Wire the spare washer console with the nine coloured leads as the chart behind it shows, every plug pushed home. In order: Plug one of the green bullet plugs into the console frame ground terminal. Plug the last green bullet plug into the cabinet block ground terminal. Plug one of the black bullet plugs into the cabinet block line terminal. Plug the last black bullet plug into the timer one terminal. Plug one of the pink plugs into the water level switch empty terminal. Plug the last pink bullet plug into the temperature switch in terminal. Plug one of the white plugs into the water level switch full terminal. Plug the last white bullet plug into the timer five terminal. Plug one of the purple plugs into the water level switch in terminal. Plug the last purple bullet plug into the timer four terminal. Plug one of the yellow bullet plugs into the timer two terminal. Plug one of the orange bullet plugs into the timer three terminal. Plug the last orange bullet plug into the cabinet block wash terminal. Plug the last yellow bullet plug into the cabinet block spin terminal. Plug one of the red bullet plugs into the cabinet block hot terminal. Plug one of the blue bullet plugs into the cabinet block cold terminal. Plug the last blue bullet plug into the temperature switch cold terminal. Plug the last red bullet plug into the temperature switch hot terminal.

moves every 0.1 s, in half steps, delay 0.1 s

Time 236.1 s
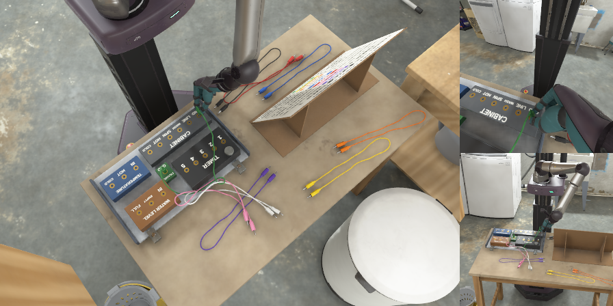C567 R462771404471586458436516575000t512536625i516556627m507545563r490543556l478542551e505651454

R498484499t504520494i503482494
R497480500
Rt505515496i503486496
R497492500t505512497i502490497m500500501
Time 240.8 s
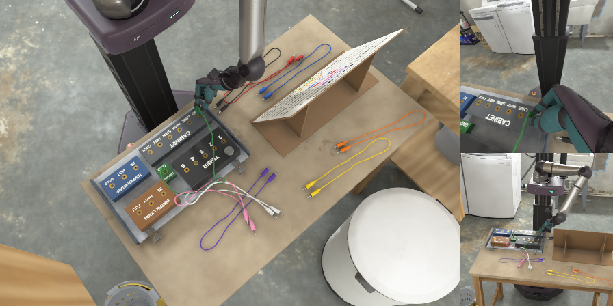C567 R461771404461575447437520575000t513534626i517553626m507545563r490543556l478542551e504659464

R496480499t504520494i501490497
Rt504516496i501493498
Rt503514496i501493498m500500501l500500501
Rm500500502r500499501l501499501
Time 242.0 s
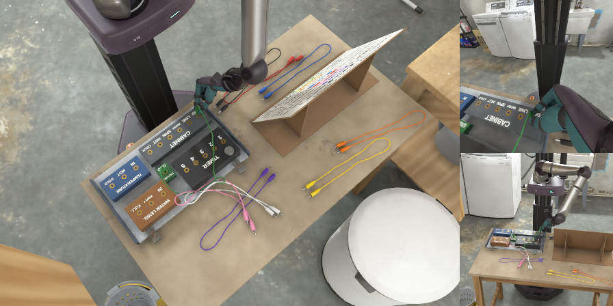C567 R461770404458578454436510576000t513535626i516555626m507545566r490542558l479541553e505658460

R497506500
R497506500
hold
hold
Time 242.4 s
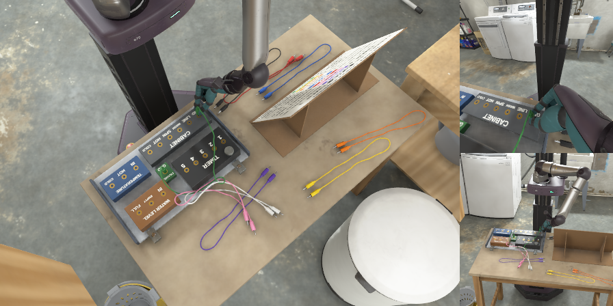C567 R461771404457579456435507576000t513535626i516555626m507545566r490542558l479541553e505659458

hold
hold
R497502500
R497504500
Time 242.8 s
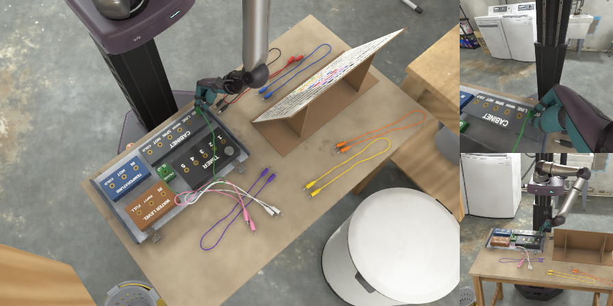C567 R461771404457579456435507576000t513535626i516555626m507545566r490542558l479541553e505660458

hold
hold
Rt502515495i502490497
Rt502517495i502489497m500500499r500500499l500500499
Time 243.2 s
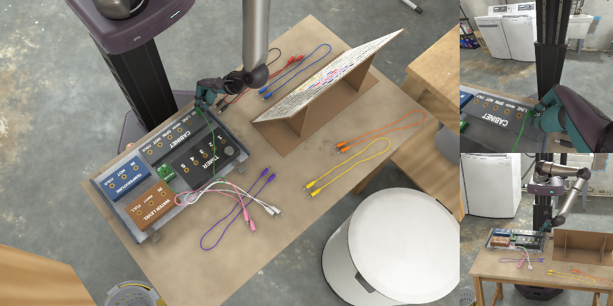C567 R461772404457579456435507576000t513535626i516555626m507545566r490542558l479541553e505660458

Rt502518495i502488496m500500498r500501498l500501499
Rt502519494i501486495
Rt502520493i502484494l500501499
Ri503482493m500500499
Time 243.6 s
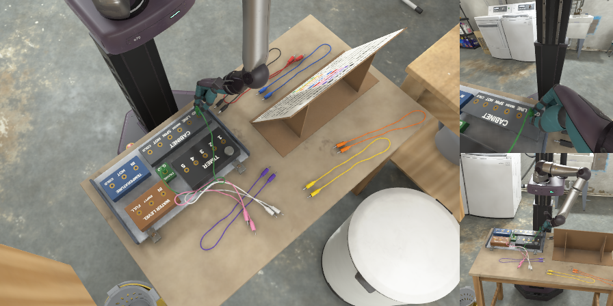C567 R461772404457579456435507576000t513537625i516557627m507545564r490543557l478542552e505660458

Rr499500499
Rt502516495i502484495
R497502500t502512496i501488496
Rt502513496i502486496
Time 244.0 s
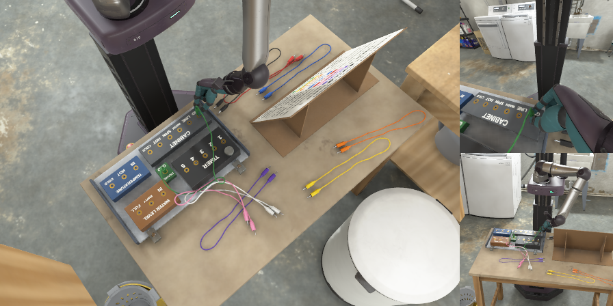C567 R461772404457579456435507576000t513537625i516557627m507545563r490543556l478542551e505660458

Rt503515495i503484495
Rt502517494i503483494
Rt502518494i502482494
Rt502519494i502482494
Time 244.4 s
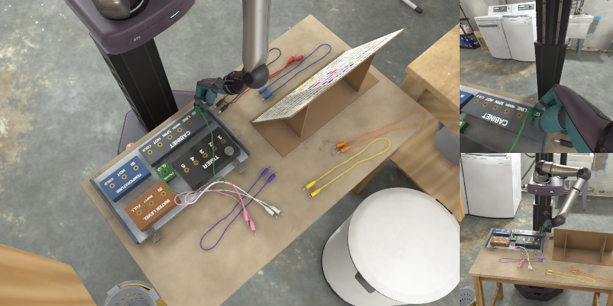C567 R461772404457579456435507576000t513537625i516556627m507545563r489543556l478542551e505660458

hold
hold
hold
R497504500
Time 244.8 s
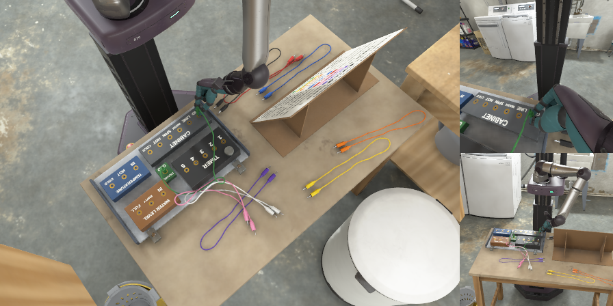C567 R461772404457579456435507576000t513536626i516555626m507545563r489543556l478542551e505660458

R497506500
R497508500
R496508499
R496506499
hold
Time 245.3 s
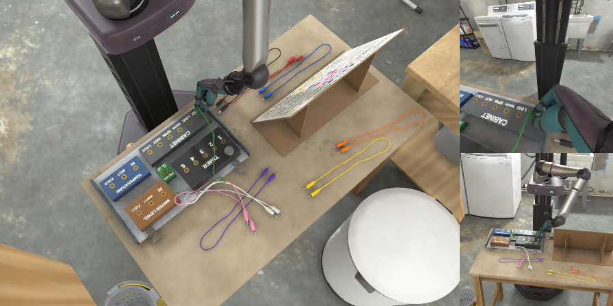C567 R461773404457579456435507576000t513536626i516555626m507545563r489543556l478542551e506661458

hold
R497504500
R498504499
hold
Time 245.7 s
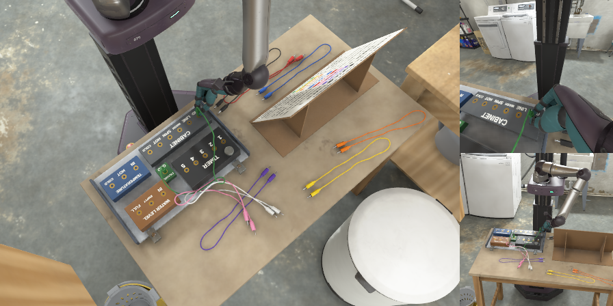C567 R461773404457579456435507576000t513536626i516555626m507545563r489543556l478542551e506661458

R498504499
hold
hold
R497504498
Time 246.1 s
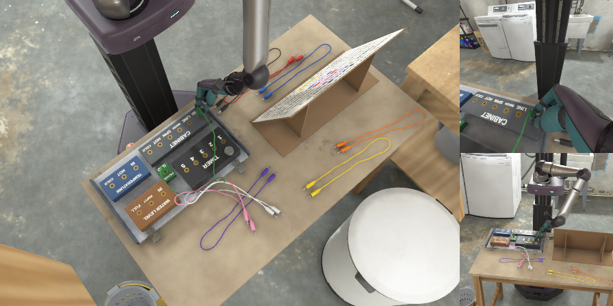C567 R461773404457579456435507576000t513536626i516555626m507545563r489543556l478542551e506661458

hold
hold
R497502500
R499500502t502516495i502488496
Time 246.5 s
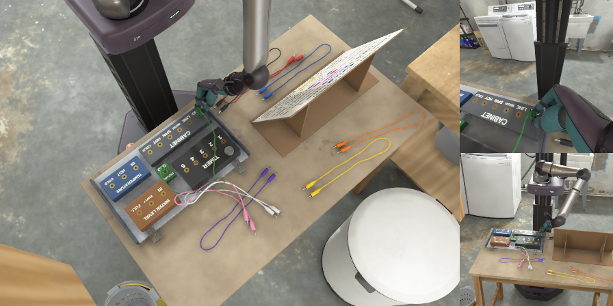C567 R461773404457579456435507576000t513536626i516555626m507545563r489543556l478542551e506661458

Rt501505499i501496499
Rt500499500i500501500
Rt500497500i499504501
Rt500496499i499506500
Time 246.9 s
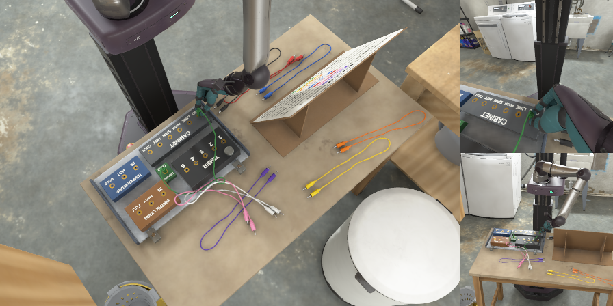C567 R462773404457579456435507576002t512533626i516555626m507545563r489543556l478542551e506661458

Rt502492499i498517500m500499505r500499502l501498502
Rt502496499i499510499m500500506r500498506l500499503
Rt502499499i500504498m500499505r500499504l501498505
Rt501502499m500500502l500499503
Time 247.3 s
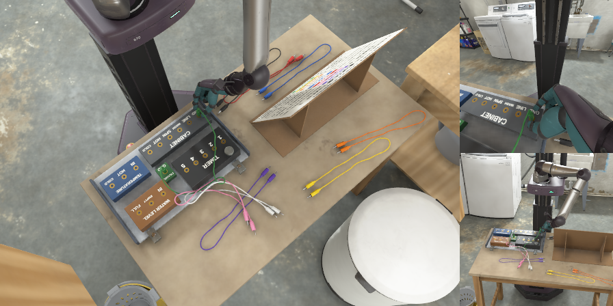C567 R462773404457579456435507576013t514528625i515566626m507544568r490541560l478541554e506661458

Rm500500502r500500502
Ri500499500m500500502l500500502
Ri500499500r500500502
Rm499500502r500500502
Rm499500502r500500502l501500502
Rm500500502r500500502
Rm500500502
Rm500500502r500499501
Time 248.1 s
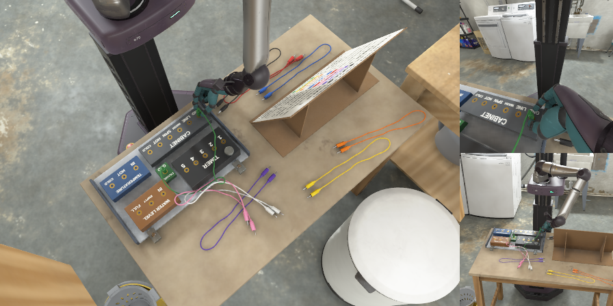C567 R462773404457579456435507576009t515530624i515564626m506543573r490541565l479539559e506661458

R497494498502500501500e501494491
R498486496505500503500r500499501
R497480493508502506500
R499476492510502507500
R499480492507502507500
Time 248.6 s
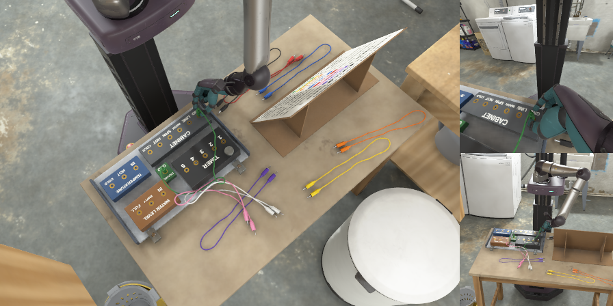C567 R461772404456579458435504576009t515530624i515564626m506543574r490540566l479540559e506660456

hold
hold
hold
R497498500t500504500i500494500
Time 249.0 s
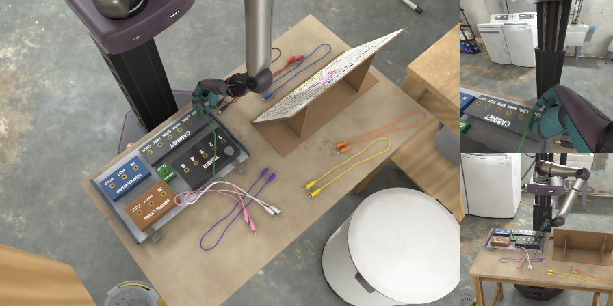C567 R462769403453579461436500577009t515530624i515564626m506543574r490540566l479540559e506660454

hold
Rt500504500i500493499
Rt500504500i501493499
Ri501494500
